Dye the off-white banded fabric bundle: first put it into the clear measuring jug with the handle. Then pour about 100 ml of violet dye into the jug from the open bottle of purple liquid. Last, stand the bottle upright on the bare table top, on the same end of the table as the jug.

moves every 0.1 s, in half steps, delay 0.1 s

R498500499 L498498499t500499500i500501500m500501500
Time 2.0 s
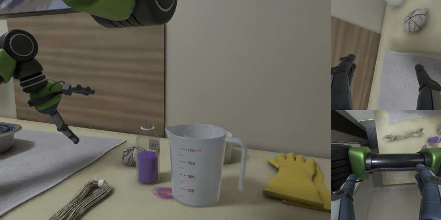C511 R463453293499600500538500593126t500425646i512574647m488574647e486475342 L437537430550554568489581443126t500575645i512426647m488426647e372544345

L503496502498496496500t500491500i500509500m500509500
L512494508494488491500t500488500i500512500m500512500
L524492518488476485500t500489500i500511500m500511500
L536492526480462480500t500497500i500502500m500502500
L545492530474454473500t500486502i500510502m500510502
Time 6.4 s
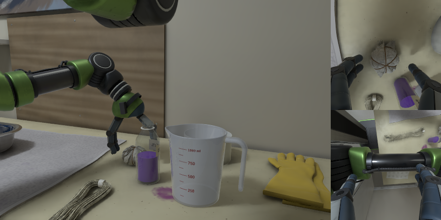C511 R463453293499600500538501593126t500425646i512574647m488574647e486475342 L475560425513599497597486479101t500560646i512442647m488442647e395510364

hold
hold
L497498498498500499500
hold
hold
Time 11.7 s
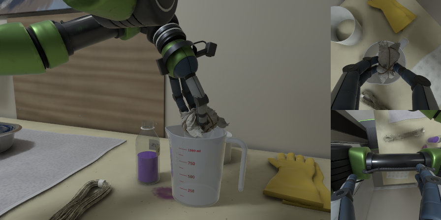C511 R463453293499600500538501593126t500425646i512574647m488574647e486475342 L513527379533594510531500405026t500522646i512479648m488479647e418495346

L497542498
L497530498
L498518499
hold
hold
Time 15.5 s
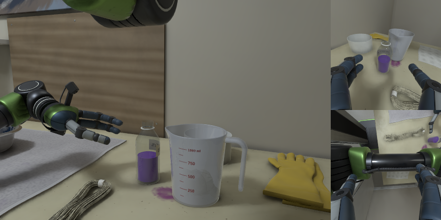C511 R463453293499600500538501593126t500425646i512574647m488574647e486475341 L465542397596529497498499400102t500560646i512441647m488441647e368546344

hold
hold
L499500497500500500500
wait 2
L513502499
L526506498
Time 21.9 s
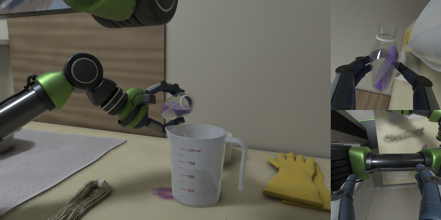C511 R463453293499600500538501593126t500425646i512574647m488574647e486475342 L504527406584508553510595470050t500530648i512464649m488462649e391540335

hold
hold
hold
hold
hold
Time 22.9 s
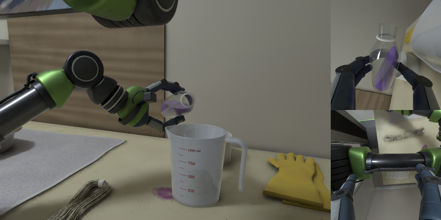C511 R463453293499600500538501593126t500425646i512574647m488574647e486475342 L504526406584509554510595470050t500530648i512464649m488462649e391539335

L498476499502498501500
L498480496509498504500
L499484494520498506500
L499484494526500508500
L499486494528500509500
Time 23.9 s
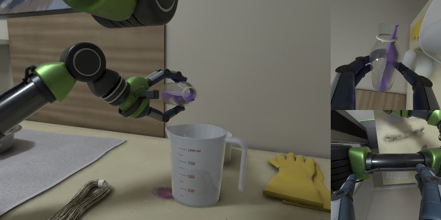C511 R463453293499600500538501593126t500425646i512574647m488574647e486475342 L505519405582503557503599490050t500530648i512464649m488462649e393539333

L498494496511500502500
L498492496512500503500
L498492496512500503500
L498494496512500503500
L498494496511500505500
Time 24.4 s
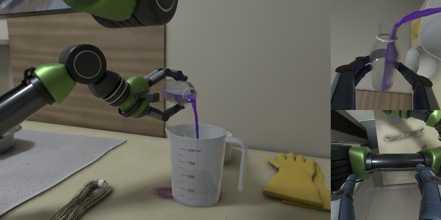C511 R463453293499600500538501593126t500425646i512574647m488574647e486475342 L505519405582500557501600498050t500530648i512464649m488462649e393539332

L498494496511500505500
L498494499512500503500
L499494497511500502500
L498494496511500502500
L498494496511500502500
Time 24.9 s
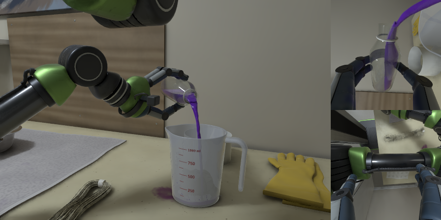C511 R463453293499600500538501593126t500425646i512574647m488574647e486475342 L505518404582498557498600507050t500530648i512464649m488462649e393540331

L497494498509500504500
hold
hold
hold
hold
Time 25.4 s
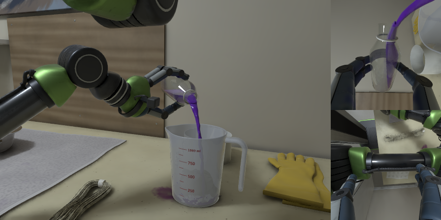C511 R463453293499600500538501593126t500425646i512574647m488574647e486475342 L505517404583497556496599512050t500530648i512464649m488462649e393540330

hold
hold
hold
hold
hold
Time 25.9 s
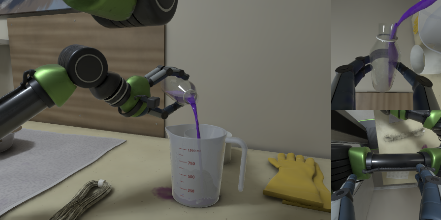C511 R463453293499600500538501593126t500425646i512574647m488574647e486475342 L505517404583497556496599512050t500530648i512464649m488462649e393540330

hold
hold
hold
hold
hold
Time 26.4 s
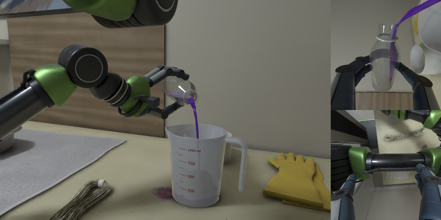C511 R463453293499600500538501593126t500425646i512574647m488574647e486475342 L505517404583497556496599512050t500530648i512464649m488462649e393540330

hold
hold
hold
hold
hold
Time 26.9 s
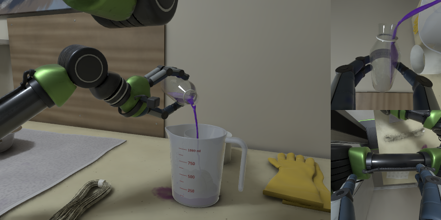C511 R463453293499600500538501593126t500425646i512574647m488574647e486475342 L505517404583497556496599512050t500530648i512464649m488462649e393540330

hold
L498500499493500496500
L497502501484500495500
L495506504475500491500
L494508506466500490500
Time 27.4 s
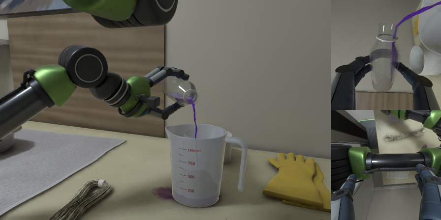C511 R463453293499600500538501593126t500425646i512574647m488574647e486475342 L505517404582497557497600509050t500530648i512464649m488462649e393540331

L494510506461500486500
L495512504457500486500
L496516507455500485500
L493522510455500485500
L492534516451500484500
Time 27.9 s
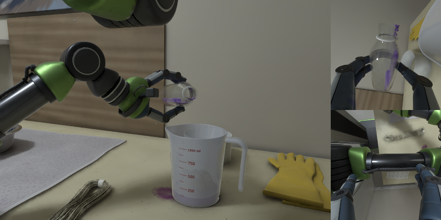C511 R463453293499600500538501593126t500425646i512574647m488574647e486475342 L504520405582504557505599485050t500530648i512464649m488462649e393539334

L491544521444502482500
L489546524441502480500
L490544522439502479500
L490536522439500479500
L490532519438500481500
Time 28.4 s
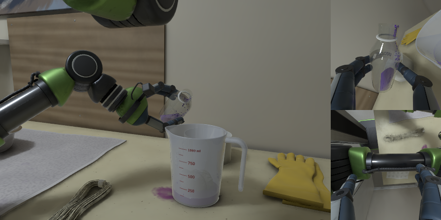C511 R463453293499600500538501593126t500425646i512574647m488574647e486475342 L503529409584516552518582445050t500530648i512464649m488462649e390537339

L486528522438500481500
L478528526438502481500
L468532534441502480500
L457534539441502480500
L446534546443500481500
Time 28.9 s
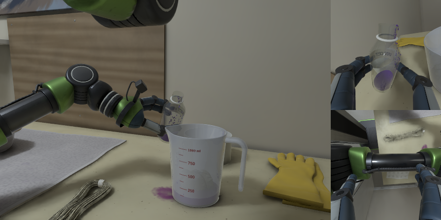C511 R463453293499600500538500593126t500425646i512574647m488574647e486475342 L500537414587526542527547416050t500530648i512464649m488462649e388535346

L436534549446500481500
L436532549450500481500
L441530542458500484500
L460518528471500490500
hold
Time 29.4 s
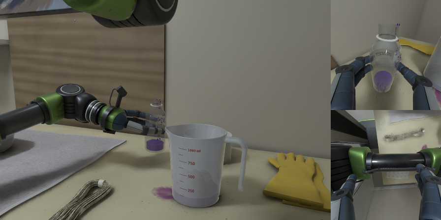C511 R463453293499600500538501593126t500425646i512574647m488574647e486475342 L490544423590528532531511405050t500530648i512464649m488462649e381534354

L493500503
hold
hold
hold
hold
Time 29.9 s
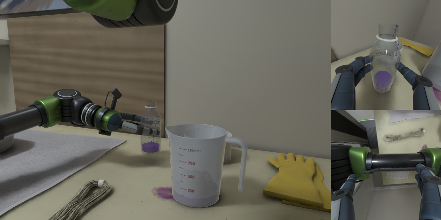C511 R463453293499600500538501593126t500425646i512574647m488574647e486475342 L486546426591528530531501405050t500530648i512464649m488462649e380533355

hold
hold
hold
hold
hold
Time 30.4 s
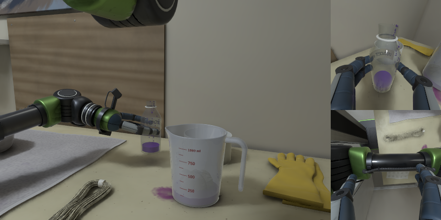C511 R463453293499600500538501593126t500425646i512574647m488574647e486475342 L486546426591528530531501405050t500530648i512464649m488462649e380533355

hold
hold
hold
hold
hold
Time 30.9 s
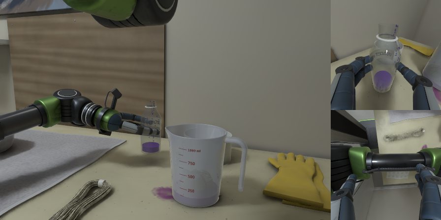C511 R463453293499600500538501593126t500425646i512574647m488574647e486475342 L486546426591528530531501405050t500530648i512464649m488462649e380533355

hold
hold
hold
hold
hold
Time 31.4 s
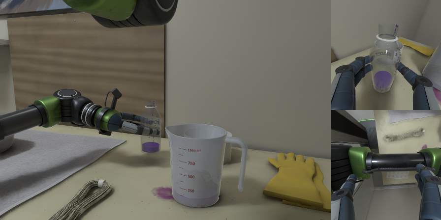C511 R463453293499600500538501593126t500425646i512574647m488574647e486475342 L486546426591528530531501405050t500530648i512464649m488462649e380533355

hold
hold
hold
hold
hold
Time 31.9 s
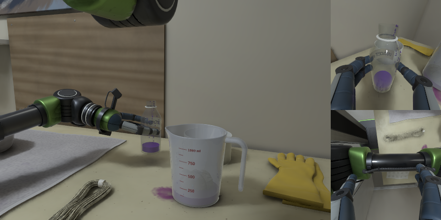C511 R463453293499600500538501593126t500425646i512574647m488574647e486475342 L486546426591528530531501405050t500530648i512464649m488462649e380533355

hold
hold
hold
hold
hold
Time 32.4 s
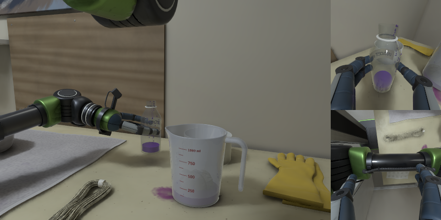C511 R463453293499600500538501593126t500425646i512574647m488574647e486475342 L486546426591528530531501405050t500530648i512464649m488462649e380533355

hold
hold
hold
hold
hold
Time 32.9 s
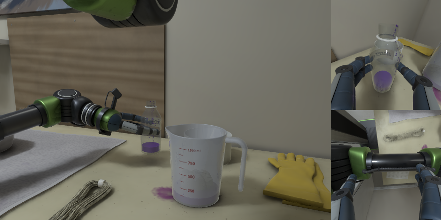C511 R463453293499600500538501593126t500425646i512574647m488574647e486475342 L486546426591528530531501405050t500530648i512464649m488462649e380533355

hold
hold
hold
hold
hold
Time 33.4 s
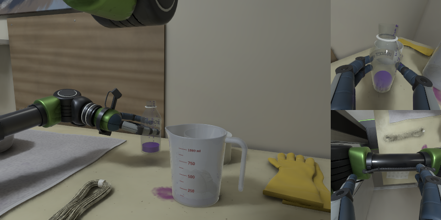C511 R463453293499600500538501593126t500425646i512574647m488574647e486475342 L486546426591528530531501405050t500530648i512464649m488462649e380533355

hold
hold
hold
hold
hold
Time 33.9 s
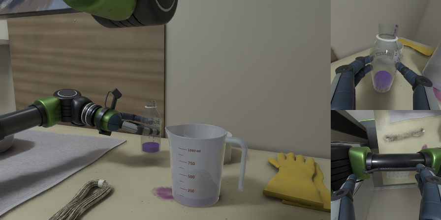C511 R463453293499600500538501593126t500425646i512574647m488574647e486475342 L486546426591528530531501405050t500530648i512464649m488462649e380533355

hold
hold
L497504498
L497512498
L497522498
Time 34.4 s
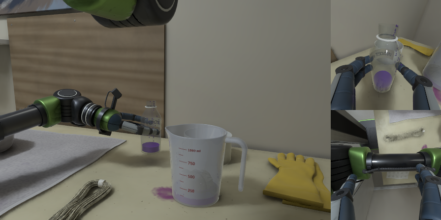C511 R463453293499600500538501593126t500425646i512574647m488574647e486475342 L486546426591528530531501405050t500530648i512464649m488462649e380533355

L498528499
L498530499
L498526499
L497518498
L497512498
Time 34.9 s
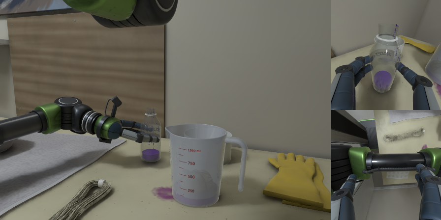C511 R463453293499600500538501593126t500425646i512574647m488574647e486475342 L486551426591528530531501405050t500530648i512464649m488462649e380533355

hold
L498502499
hold
hold
hold
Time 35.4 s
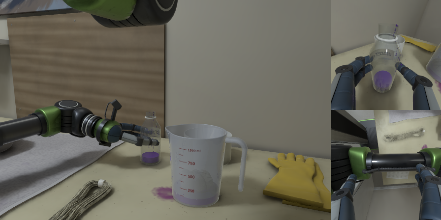C511 R463453293499600500538501593126t500425646i512574647m488574647e486475342 L486553426591528530531501405050t500530648i512464649m488462649e380533355

Lt500498499i500493500m500493500
Lt500524499i500481499m500481499
Lt500528499i500481499m500481499
Lt500528499i500481498m500481498
Lt500521495i500491498m500493498
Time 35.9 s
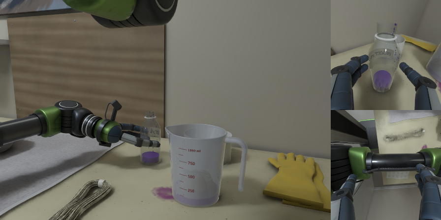C511 R463453293499600500538501593126t500425646i512574647m488574647e486475342 L486554426591528530531501405080t500546649i512450649m488449649e380533355

Lt500506497i500498499m500499499
Lt500499498i500502499m500503499
Lt500495501
Lt500496501
Lt500497500
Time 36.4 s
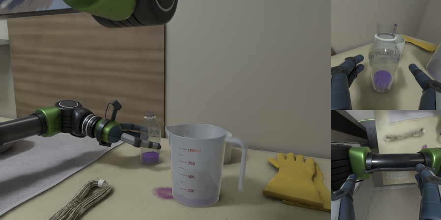C511 R463453293499600500538501593126t500425646i512574647m488574647e486475342 L486553426591528530531501405099t500560645i512444647m488444647e380533355

hold
hold
hold
hold
hold
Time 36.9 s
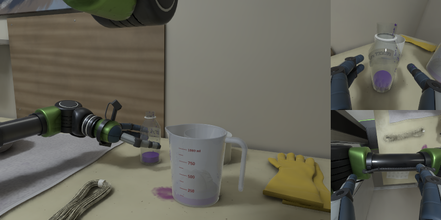C511 R463453293499600500538501593126t500425646i512574647m488574647e486475342 L486553426591528530531501405096t500557645i512444647m488444647e380533355

hold
L489496495
L477494492
L457490486
L439484479498500499500
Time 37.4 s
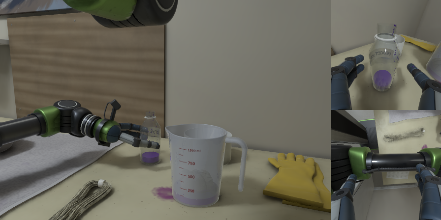C511 R463453293499600500538501593126t500425646i512574647m488574647e486475342 L485553425591528530531501405096t500557645i512444647m488444647e379534354

L428470474
L424458474
L424442474
L427432473
L439430479
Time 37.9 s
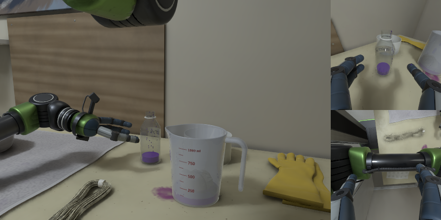C511 R463453293499600500538501593126t500425646i512574647m488574647e486475341 L471547421591529530531500405096t500557645i512444647m488444647e370543348

L456440483
L475460491
hold
hold
L498496499
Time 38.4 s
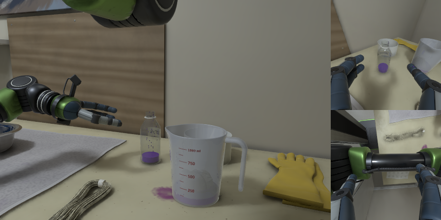C511 R463453293499600500538501593126t500425646i512574647m488574647e486475342 L462536418591529530531500405096t500557645i512444647m488444647e366546346

hold
hold
hold
hold
hold
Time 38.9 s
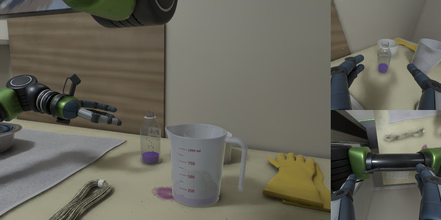C511 R463453293499600500538501593126t500425646i512574647m488574647e486475342 L462536418591528530531500405096t500557645i512444647m488444647e366546346

hold
hold
hold
hold
hold
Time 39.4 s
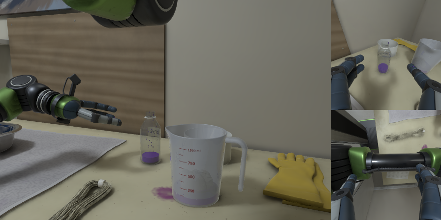C511 R463453293499600500538501593126t500425646i512574647m488574647e486475342 L462536418591528530531500405096t500557645i512444647m488444647e366546346

hold
hold
hold
hold
hold
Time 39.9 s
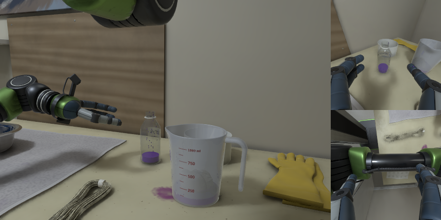C511 R463453293499600500538501593126t500425646i512574647m488574647e486475342 L462536418591528530531500405096t500557645i512444647m488444647e366546346

hold
hold
hold
hold
hold
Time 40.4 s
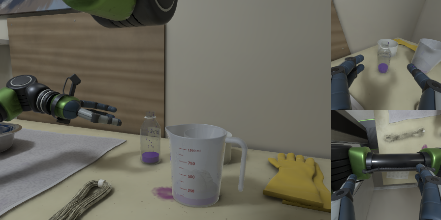C511 R463453293499600500538501593126t500425646i512574647m488574647e486475342 L462536418591528530531500405096t500557645i512444647m488444647e366546346

hold
hold
hold
hold
hold
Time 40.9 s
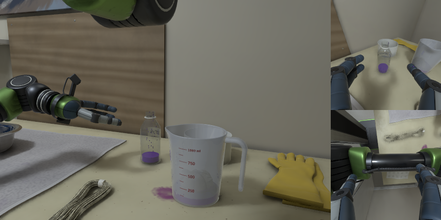C511 R463453293499600500538501593126t500425646i512574647m488574647e486475342 L462536418591528530531500405096t500557645i512444647m488444647e366546346

done
